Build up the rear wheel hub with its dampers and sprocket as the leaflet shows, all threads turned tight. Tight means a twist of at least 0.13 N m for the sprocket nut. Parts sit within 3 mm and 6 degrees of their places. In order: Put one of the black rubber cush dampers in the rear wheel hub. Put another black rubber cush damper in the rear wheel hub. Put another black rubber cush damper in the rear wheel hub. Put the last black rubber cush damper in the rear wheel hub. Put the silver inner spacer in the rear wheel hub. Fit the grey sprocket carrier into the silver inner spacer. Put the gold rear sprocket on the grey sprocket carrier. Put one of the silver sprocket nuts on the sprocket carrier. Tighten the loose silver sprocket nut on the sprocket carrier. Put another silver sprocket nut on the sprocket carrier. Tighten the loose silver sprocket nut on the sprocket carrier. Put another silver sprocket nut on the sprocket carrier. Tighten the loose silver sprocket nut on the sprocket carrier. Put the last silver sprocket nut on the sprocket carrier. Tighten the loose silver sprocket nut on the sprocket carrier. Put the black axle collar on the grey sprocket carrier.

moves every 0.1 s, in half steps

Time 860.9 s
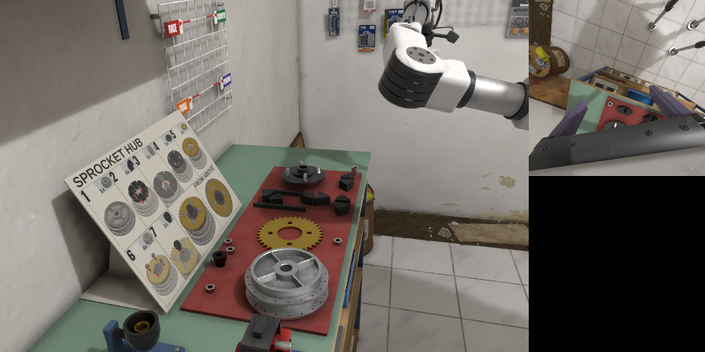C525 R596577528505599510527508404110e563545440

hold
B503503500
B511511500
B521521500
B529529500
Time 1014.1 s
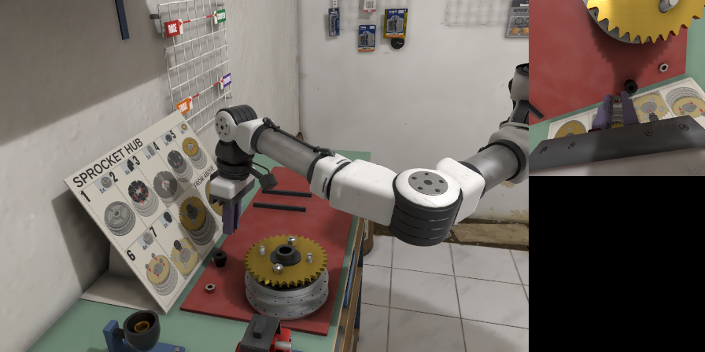C525 R477620441486599501468496405016e554579384

R512468476512410505500e518502478
R515472475514408502500e518500478
R516474474514408500500e515500481
R516478474514410500500e512502484
R516478471513410498500e515506484
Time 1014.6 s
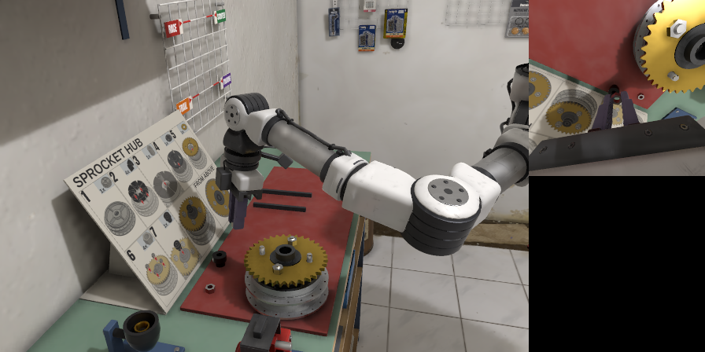C525 R481612434483599500547508412016e558580379

R517480470513410498500e518486478
R520484467513408495500e519478477
R523486467512410492500e519462474
R524488465512410490500e519466477
R527492459509410487500e520462475
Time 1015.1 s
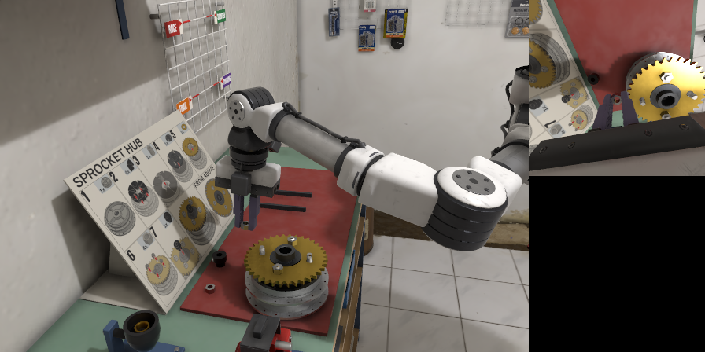C525 R487609426490599499597510476016e562574373

R528492458508410486500
R530504457505420486500
R527508462504434487500
R520512470501454493500
R513512480500472497500
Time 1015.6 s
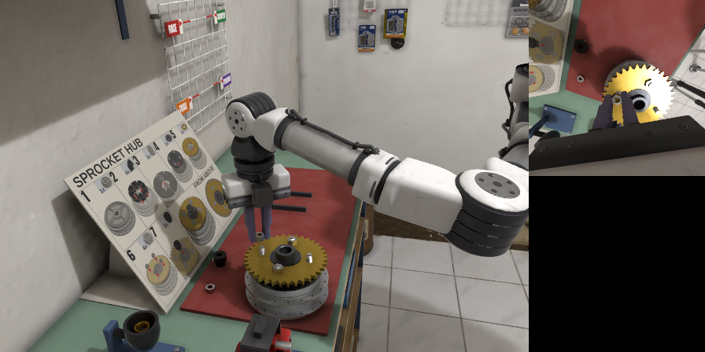C525 R493610416499600500594500534016e567573369

R507508490499488499500
hold
hold
R500500500500500500500
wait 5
R500508500
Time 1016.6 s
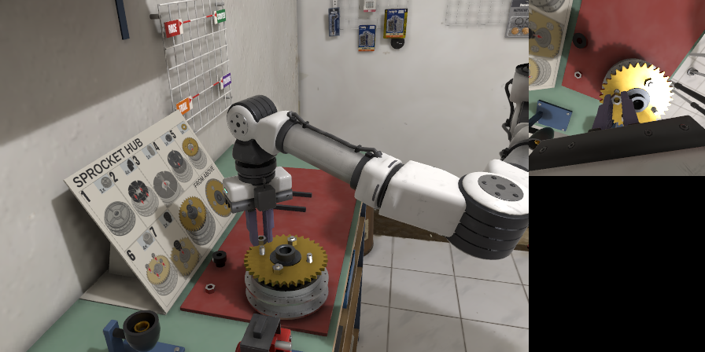C525 R494611415500600500593500537016e568574368

R500518500
R500524500
R500520500
R499512499
Re504440493
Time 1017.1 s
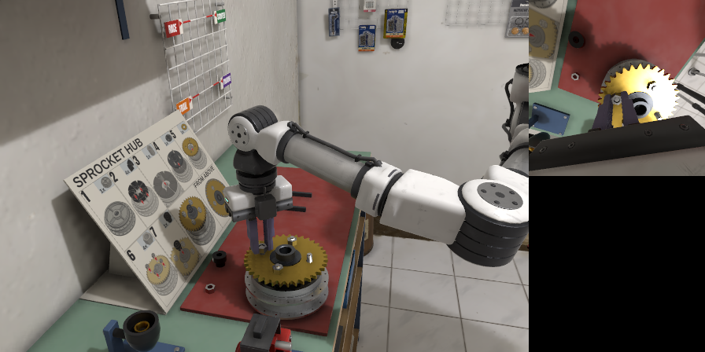C525 R494615415500600500593500537016e569576368

hold
hold
R499500501500548500500
R499500501501596501500
R500500500501620501500
R499500499501622501500
